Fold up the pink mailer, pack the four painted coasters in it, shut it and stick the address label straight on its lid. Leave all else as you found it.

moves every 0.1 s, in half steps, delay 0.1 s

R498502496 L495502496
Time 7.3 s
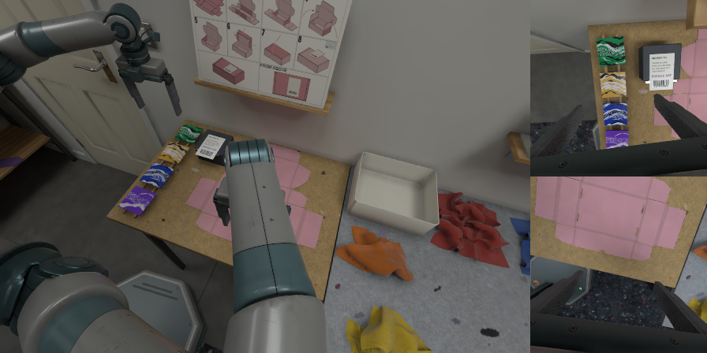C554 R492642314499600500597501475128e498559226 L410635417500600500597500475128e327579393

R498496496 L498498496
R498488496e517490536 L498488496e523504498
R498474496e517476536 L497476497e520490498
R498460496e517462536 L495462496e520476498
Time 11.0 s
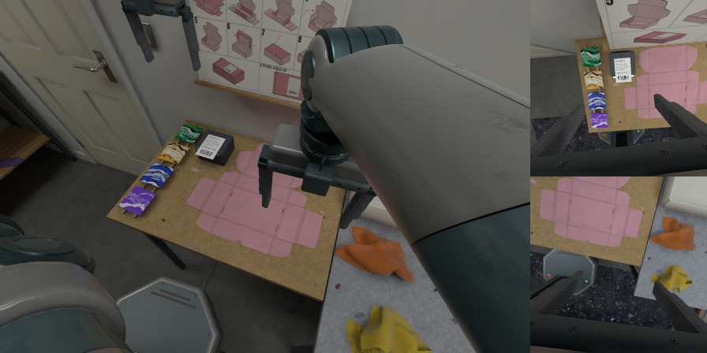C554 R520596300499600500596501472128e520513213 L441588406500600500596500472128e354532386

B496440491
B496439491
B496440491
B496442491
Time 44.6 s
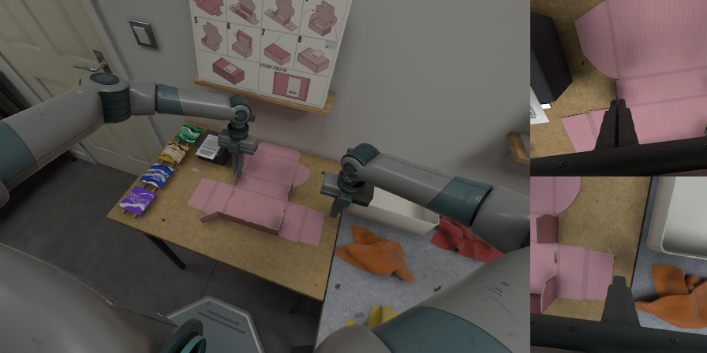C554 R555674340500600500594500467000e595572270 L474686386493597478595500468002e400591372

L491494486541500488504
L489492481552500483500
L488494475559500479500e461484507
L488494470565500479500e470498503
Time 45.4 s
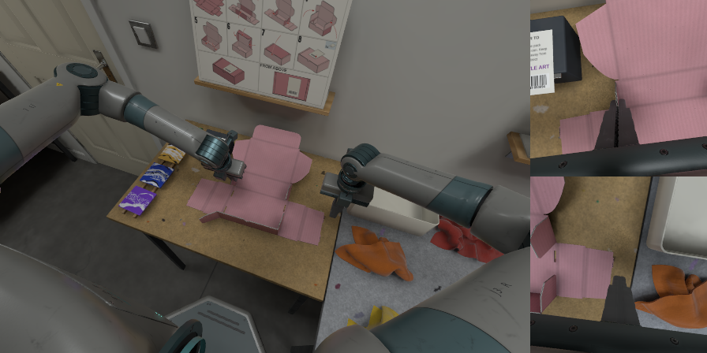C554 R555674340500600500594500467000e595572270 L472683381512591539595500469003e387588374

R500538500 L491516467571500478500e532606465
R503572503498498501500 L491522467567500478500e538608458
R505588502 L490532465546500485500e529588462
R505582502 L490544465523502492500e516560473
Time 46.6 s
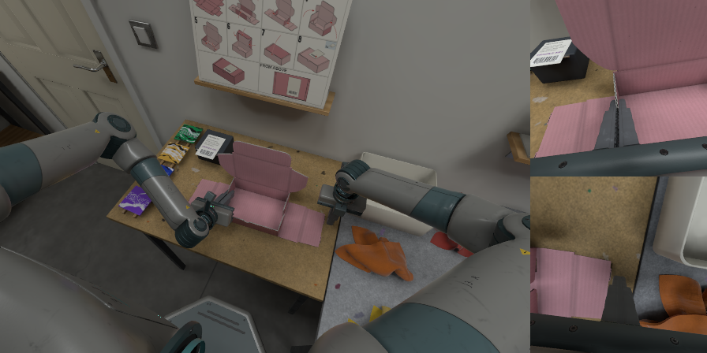C554 R556690341500600500595500469000e592580274 L469690370527555579595499469003e394615364

hold
hold
R497514497
R497526499500498500500
R496532500
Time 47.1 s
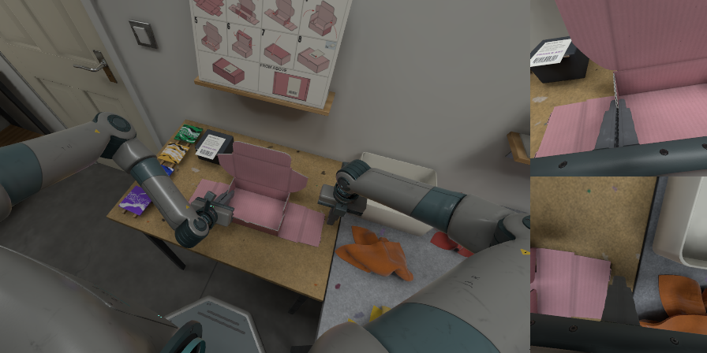C554 R556691341500600500595500469000e592580274 L469691370527555579595499468002e394615364

R497526499
R497516499
hold
R493502499
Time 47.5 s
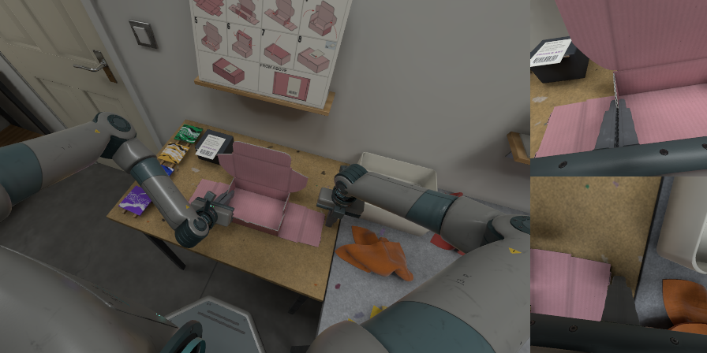C554 R556695341500600500595500469000e591583275 L469691370527555579595499468002e394615364

R490502498
R487502500
R485500500
R487490501
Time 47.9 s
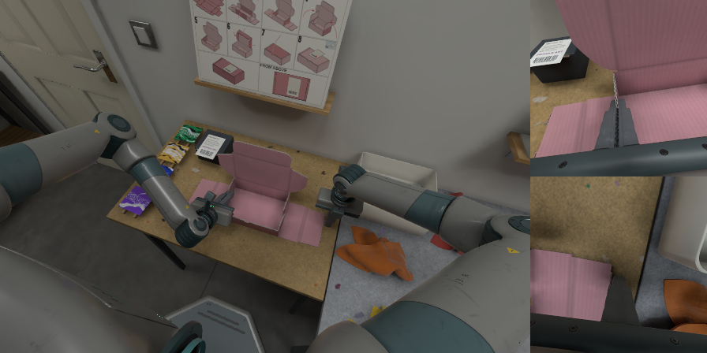C554 R555695341500600500595500469000e591583275 L469691370527555579595499468002e394615364

R489478501e489496523
R490468502503500505500e495488513
R487462501506500513500
R486456502515500522500
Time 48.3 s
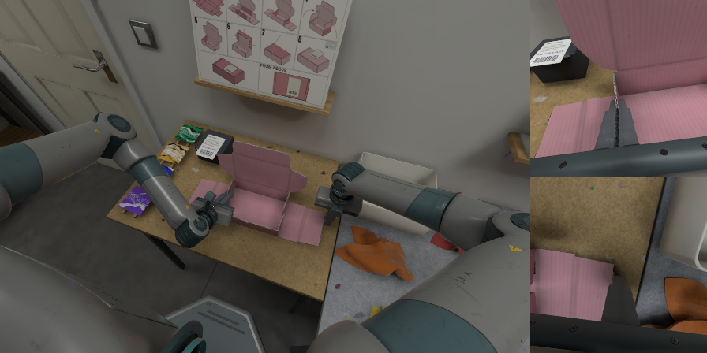C554 R554693342500600500595500469000e591581275 L469691370526555579595499469002e394615364

R480450505522498529500
R475444507529496535500
R468442508534496539500
R461442511537494542500
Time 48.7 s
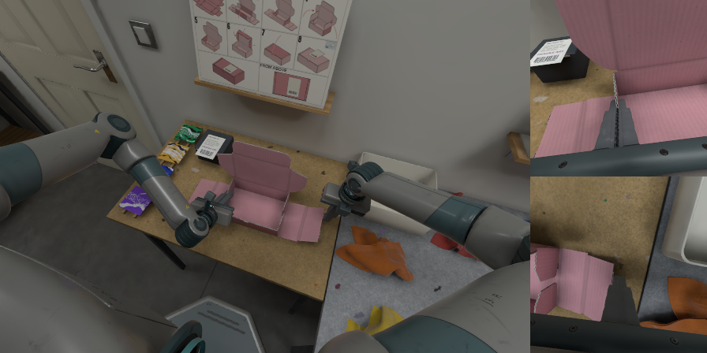C554 R552686342487599508594515470000e596579264 L469691370526555579595499469003e393615364

R454444515539492546500
R452454516538490549500
R456466518535490548526
R455482521526490543500
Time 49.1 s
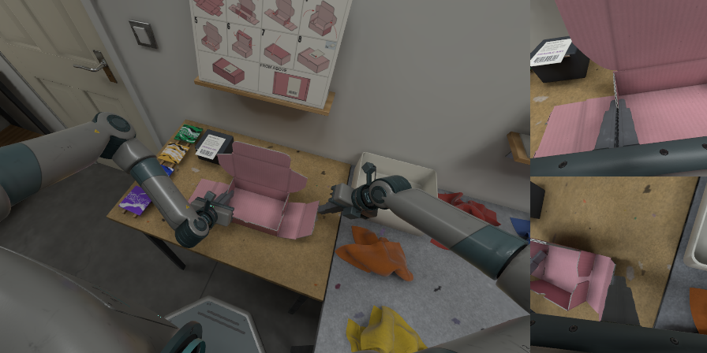C554 R545675345459586530586547482000e600581249 L469691370526555579595499469003e393615364

R451496523519492537540
R447510523511494524526e481554540
R446518521506498513526e480538553
R443516520e480528562
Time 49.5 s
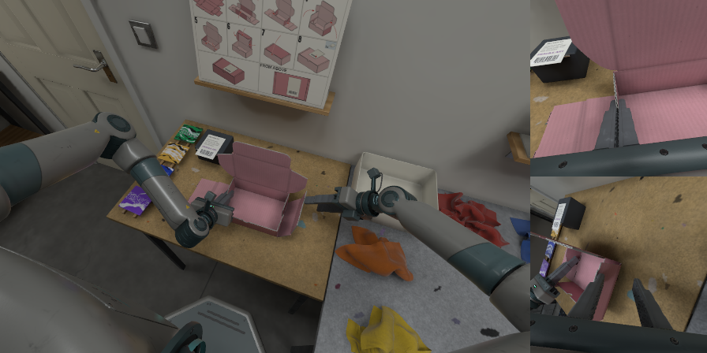C554 R537673349439570537574567494052e599589246 L469691370526555579595500469002e393615364

R440512519500500500500e481518564
R439512515e480520562
R441512516
R445514514
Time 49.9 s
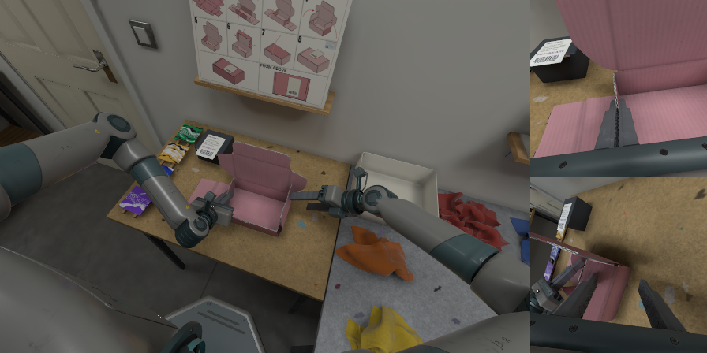C554 R528675353437568538572569495074e597591252 L469691370526555579595500469002e394615364

R444514513
R441514501
R438514489498500496500
R450514488495504485500
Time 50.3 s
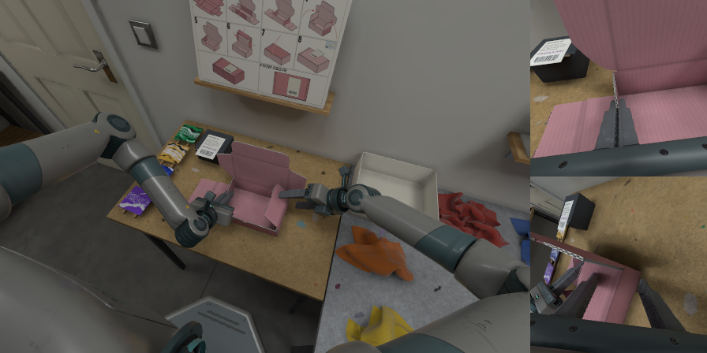C554 R520677355438568538572569494074e595592258 L469691370526555579595499469002e393615364

R469514490492506473500
R484512499488508464500e476448591
R494514501485510454492e467470590
R499518503482514442500e455492598
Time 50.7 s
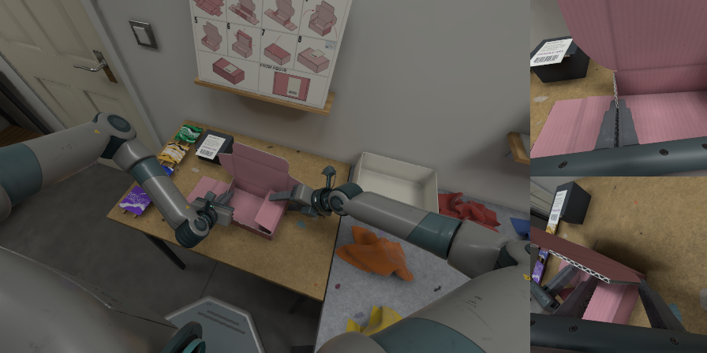C554 R513679353447577536580560490074e594586267 L469691370526555579595500469003e394615364

R504522505480518432484e438506614 L497508499498500501500
R507526506478520429500e418504637
R507528506481520434493
R506536504486514447500
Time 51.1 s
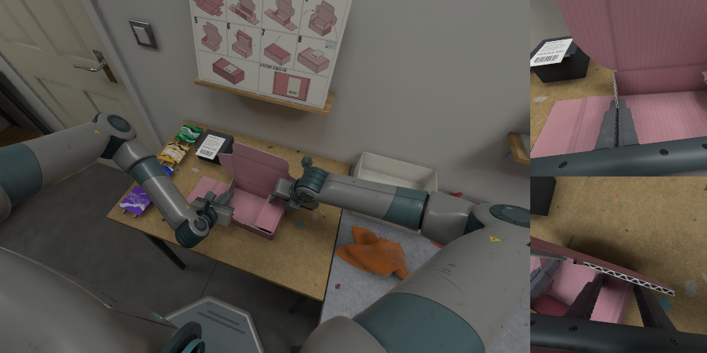C554 R513682354475592531593532479058e586584283 L469691370526555579595500469003e394615364

R508542498489510461496
R513544494491506471500
R514540491493506479495
R517528490495504485500
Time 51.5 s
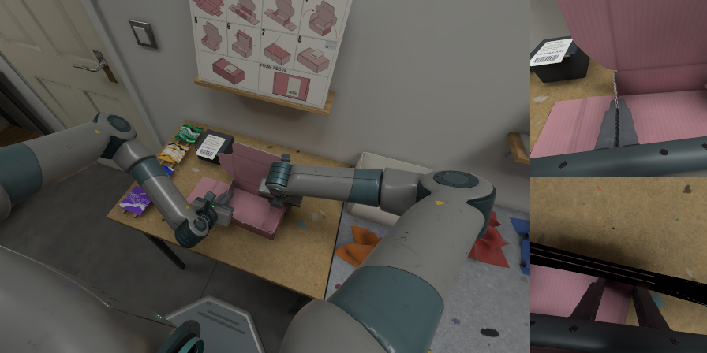C554 R514688355508597523595500469047e575586298 L469691370526555579595500469003e394615364

R517518490495504489482
R514510491
R512504492497500495490
R514500491499500494490
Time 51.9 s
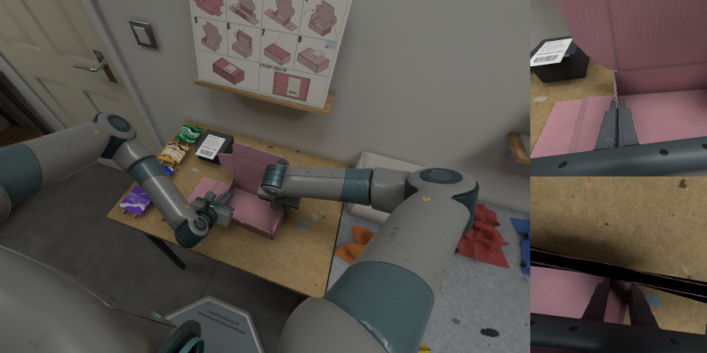C554 R516691354514597521594494467028e573588300 L469691370527555579595500468003e394615364

R514494491499498494490
R513486494497498495490e495486509
R511478495e494480511 L496508500
R505472496498500496500
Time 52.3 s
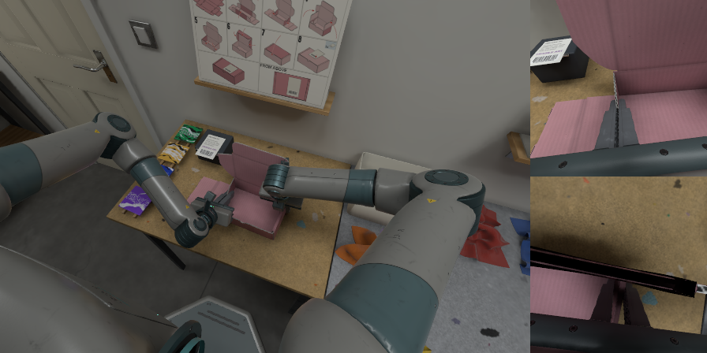C554 R518691353514597521594493467015e574587299 L469691370527555579595499468002e394615364

R500474496501500497493
R500482496501500497494
R501498497
R501514497
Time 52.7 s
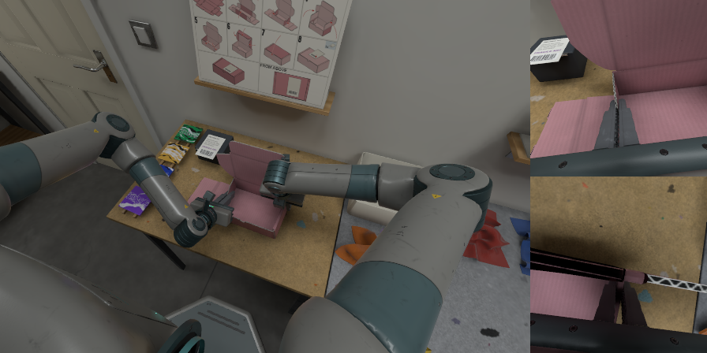C554 R519687353516597520594492467010e574584299 L469691369529555578595497468003e393615364

R503526497
R502536495
R502540495
R502544495
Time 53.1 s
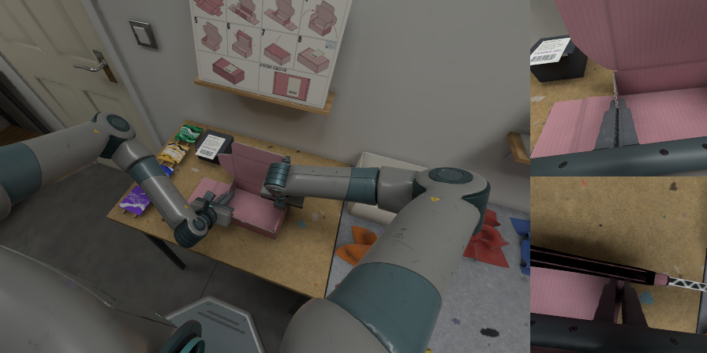C554 R519689353515597521594493467010e575586298 L469691369528555578595498468003e393615364

R501540493
R501538493
R501530493495498494495
hold
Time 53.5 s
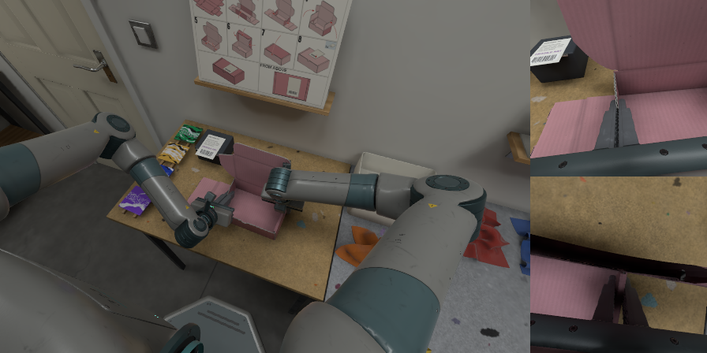C554 R519693353514597522594494467012e575589297 L469691369527555579595499468003e394615364

hold
hold
hold
L493500503498498501490
L493492503498498501538
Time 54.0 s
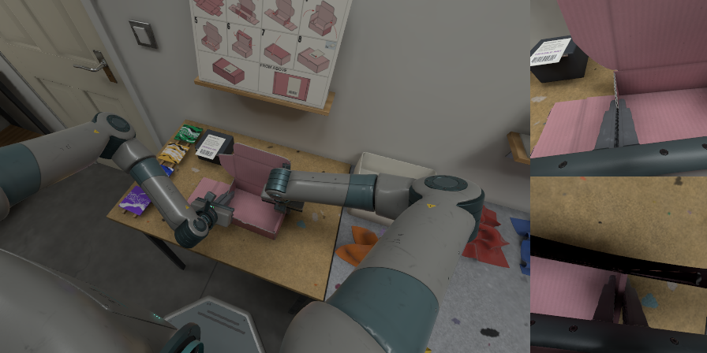C554 R519693353514597522594494467012e574589298 L469691369527555579595499468003e394615364

L493488503
L493478499497498503529
L487456477486506509500e485450525
L479428459473514517494e476412540
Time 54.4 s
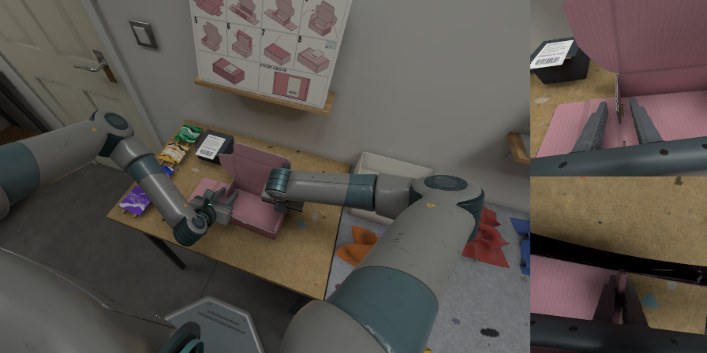C554 R519693353514597522594494467012e574589298 L468689370527556578595499468039e393613365

Re477506522 L474424453472528530500e475388547
L468440455478540543500e486382542
L466458461487548552500e499384536
L465466463488552554493e506382528
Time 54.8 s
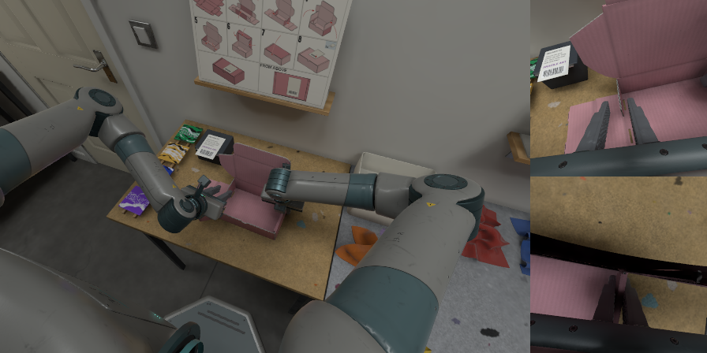C554 R519694353514597522594494467011e574589298 L465677363527570566589508455033e390598371

L466476461487556552500e506384522
L467484458485558549494e503390516
L469494453483562543500e477416513
L470502450480564538494e464436508
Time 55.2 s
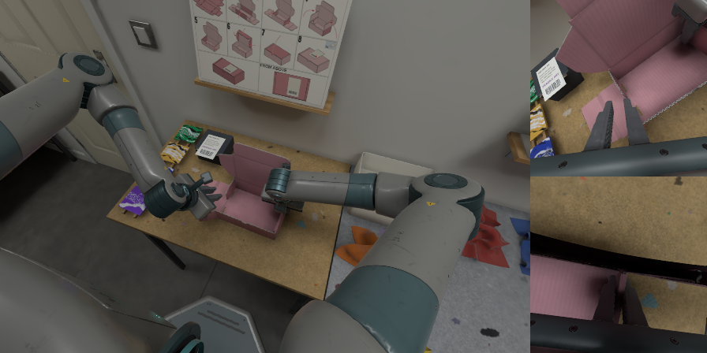C554 R519694353514597522594494467011e574589298 L459672356523582552563528428020e392580375

L470506445477566537500e465444505
L472508445477566535495e470454503
L473510442477566535500e484452503
L472510445476564533492e492458502
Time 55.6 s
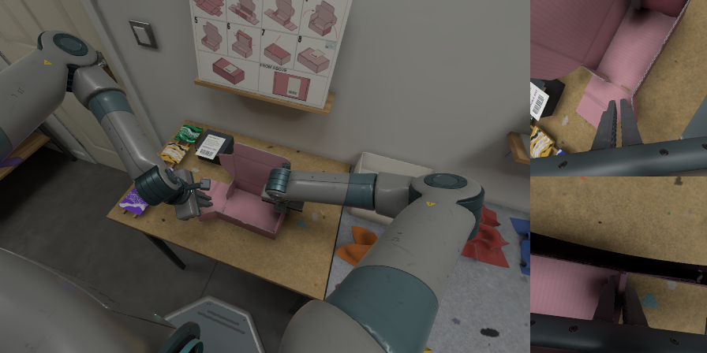C554 R519694353514597522594494467011e574589298 L454672348520592533524528407009e388570376

L473512446476564533500e498470501
L474518448478562532500e507486501
L480542448481552526500e523516498
L486564451487538519500e536538497
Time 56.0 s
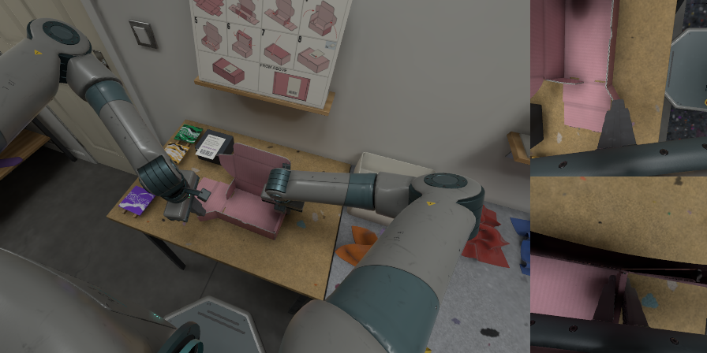C554 R519694353514597522594494467011e574588298 L450673339510599514482516403000e388565376

L489576476492522512500e505572496
L491572509e475566498
L488552545e455540499
L488532569e441516501
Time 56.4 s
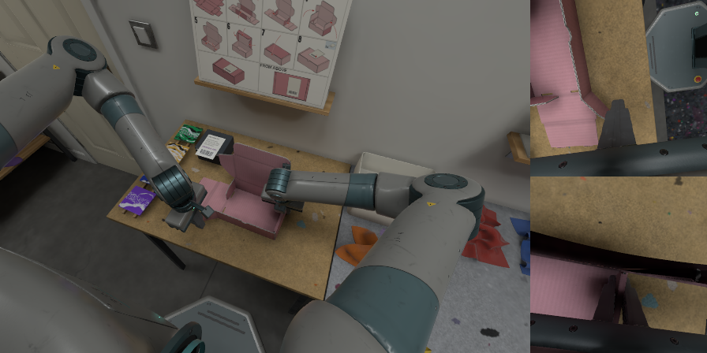C554 R519694353514597522594494467011e574589298 L448683333503600507464507407000e390575376

L492514574e440512499
L501506568500498500524
L519504551
L542502533502500499540
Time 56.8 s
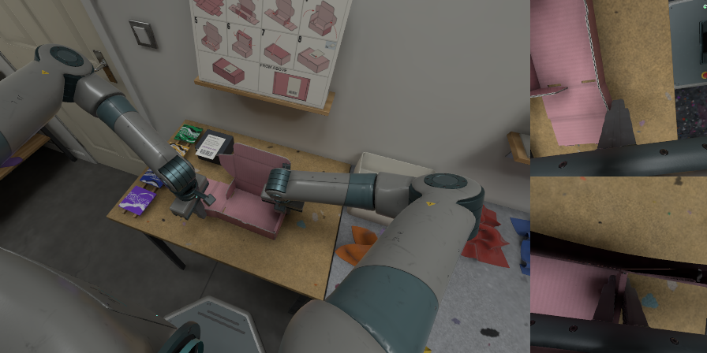C554 R519694353514597522594494467011e574589298 L447688345503600506464507407000e381578376

L566502509501500497528
L582502491499500494522
L588502475494502483500
L585502469489504472491
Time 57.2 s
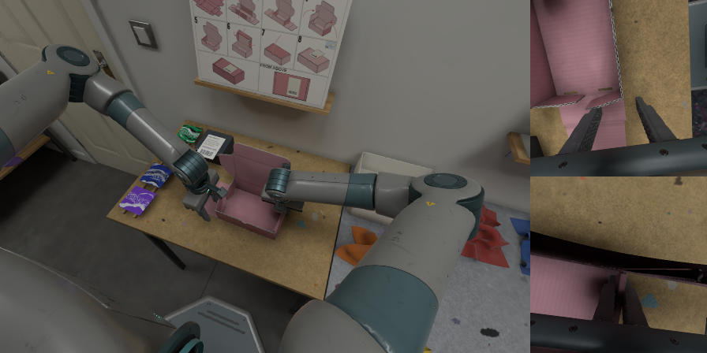C554 R519694353514597522594494467012e574589298 L454688350503600506464507407062e387578376

L569502468488504470500e489530496
L553502471491502476474e492524497
L532502474495500485500
L517502479498500492481
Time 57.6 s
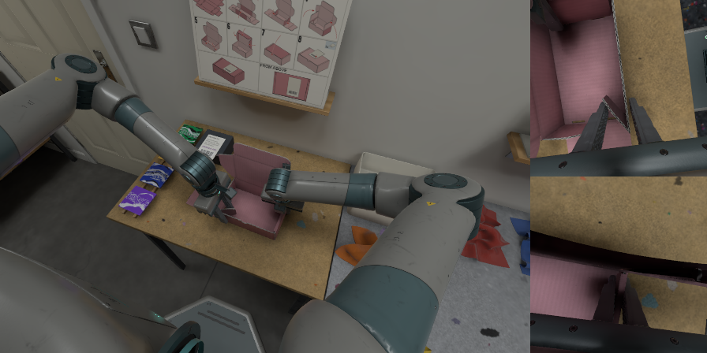C554 R519694353514597522594494467011e574589298 L469688345519598500464507407029e388583375

L504502485
hold
L502502495499500498497
L501500497
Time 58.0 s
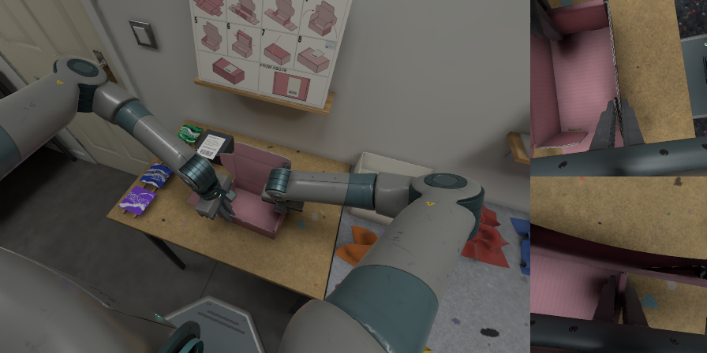C554 R519694354514596522594494467012e574589298 L471688343522598500464507407011e388584375

L498498505
L492492517501500502518
L474484534505500511500
R500520491 L454474543510498522536
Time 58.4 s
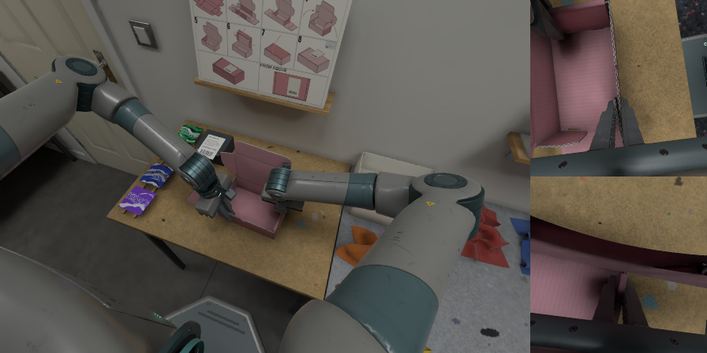C554 R519694354514597522594494467012e574589298 L471688344522598499464507407011e387584375

L431470541511498528500
L419464535510496531505e501442506
L421452534506486522500e474442505
L430442535501472513492e453444504
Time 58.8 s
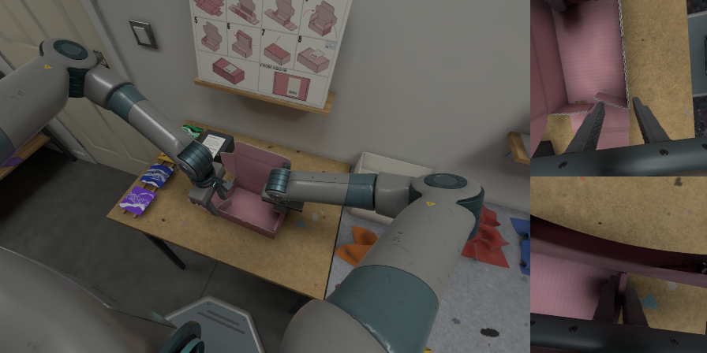C554 R519694354514596523594494467012e574589298 L461683351508600505464507407052e387574376

L443454539499452503500
L452474544498436501491
L456494547496424500500
L457500551496420500492
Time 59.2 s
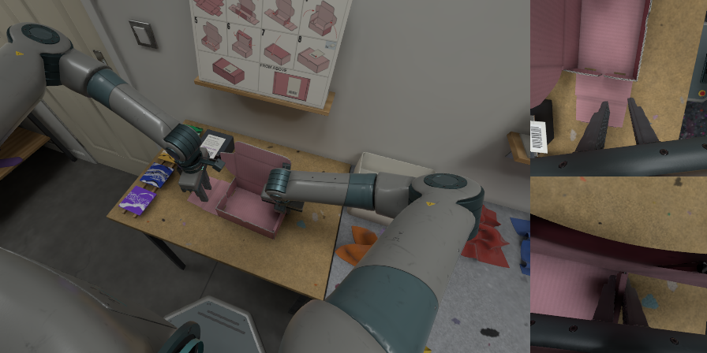C554 R519694354514596523594494467012e574589298 L451674358502600506488506401034e377567376

L458502552496420500500e454512495
L458504552497420499491e460512494
L460502552497420499500e462514493
L460502552497420499492e464518493
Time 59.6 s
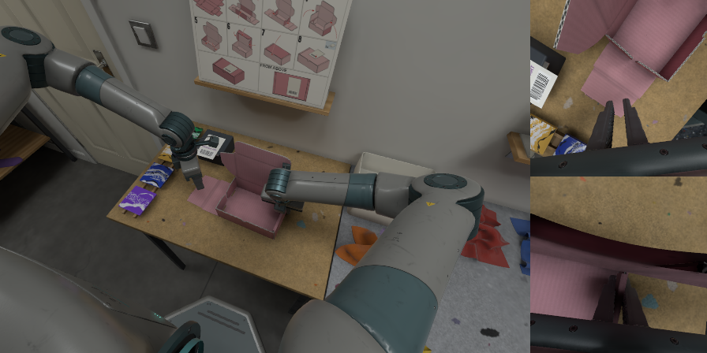C554 R519694354514596523594494467012e574589298 L443674369500600504541503409017e367568375

L460502552496420500500e464516493
L460504552497420499491e468514493
L460504552497420499500e475514494
L462502551497426499500e480516494
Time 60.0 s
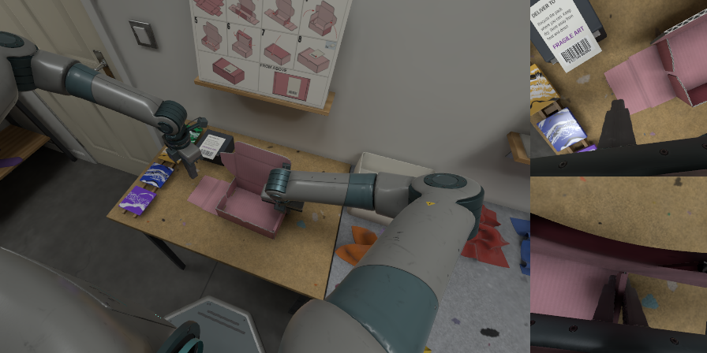C554 R519694354514596523594494467012e574589298 L436674378500600501579501439000e359570373

L474502534497448499500e492516497
Le504514500
L496502502500492500500
hold
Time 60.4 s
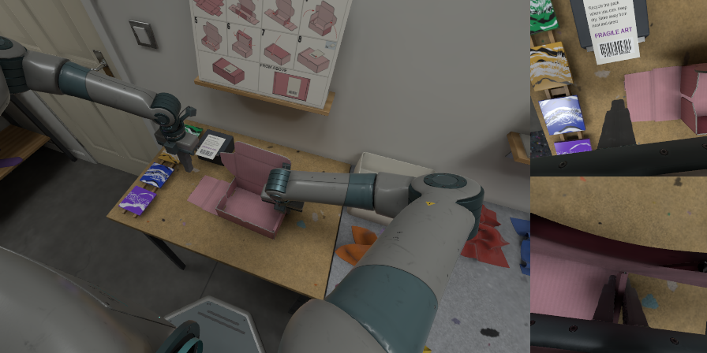C554 R519694354514596523594494467012e574589298 L432674384500600500593500464000e353570372

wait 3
L501502497
L503502497
hold
hold
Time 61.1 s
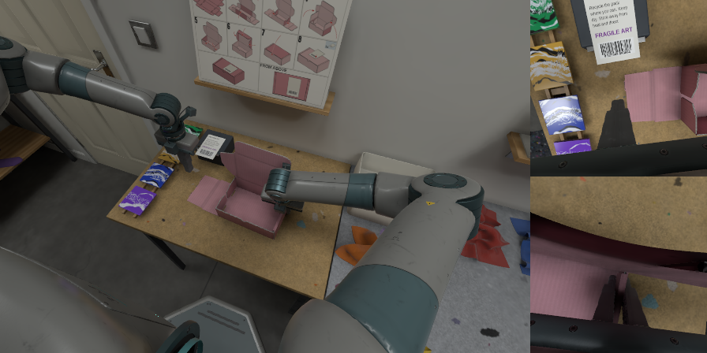C554 R519694354514596523594494467012e574589298 L432674384500600500593500464000e353570372

hold
L503544507500502500500
L507582515500506500500
L507604515500508500500e549566506
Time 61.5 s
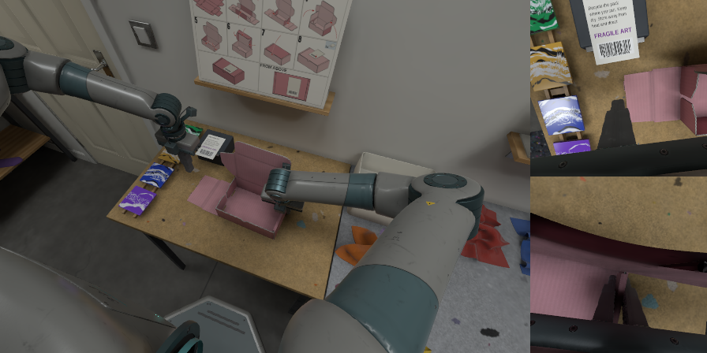C554 R519694354514596523594494467012e574589298 L432676384500600500593500464000e354571372

L506594513
L503574505
L498554501
L499532498
